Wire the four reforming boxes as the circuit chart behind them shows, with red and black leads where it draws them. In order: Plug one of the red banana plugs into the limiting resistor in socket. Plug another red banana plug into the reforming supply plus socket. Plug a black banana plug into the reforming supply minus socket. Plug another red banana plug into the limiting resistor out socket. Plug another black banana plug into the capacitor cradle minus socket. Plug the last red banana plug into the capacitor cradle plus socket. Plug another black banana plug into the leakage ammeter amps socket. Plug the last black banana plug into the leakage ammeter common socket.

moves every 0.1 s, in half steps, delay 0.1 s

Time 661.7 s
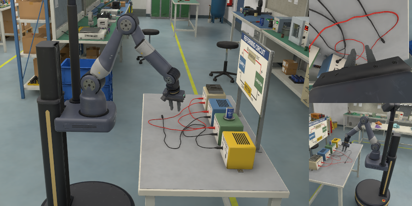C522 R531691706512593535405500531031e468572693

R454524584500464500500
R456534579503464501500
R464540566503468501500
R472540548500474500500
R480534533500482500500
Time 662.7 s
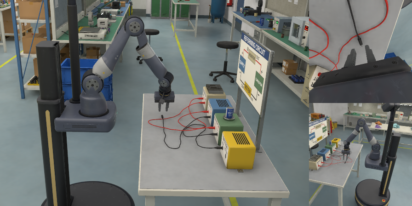C522 R517704731497593537400500491031e476577704

hold
hold
hold
R499500498
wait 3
R498510501
R497524503500502500500
R495536504
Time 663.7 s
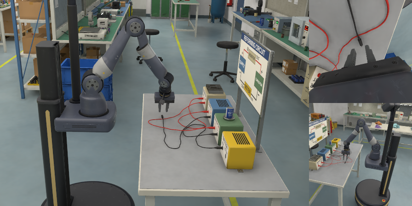C522 R517707731497593537400500491031e478578705

R494540502500504500500
R496534501
R498522501
R500514500
R499508498
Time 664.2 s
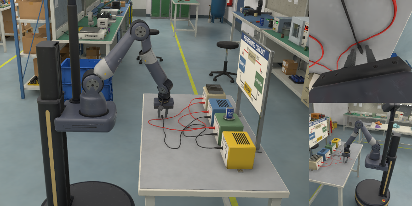C522 R517714732497593537400500493031e483583706

hold
R497502499500500500470
hold
hold
R502502499
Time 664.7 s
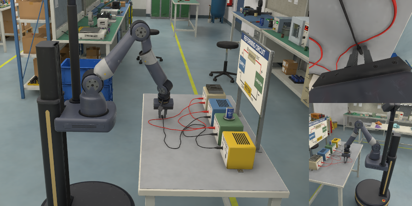C522 R516715732497593537400499493012e483583706

hold
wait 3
R501486497
R504468492499502498500
R505446483500510500500
R510430473500518500500
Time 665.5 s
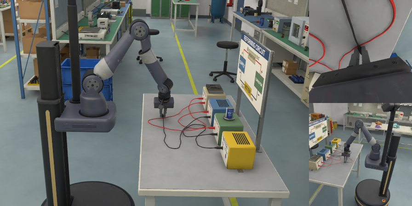C522 R517712731498593537400500494011e481581705

R519424453502526499500
R527428433502532499500
R533446414500534500500
R536466404498534501500
R539486399500534500500
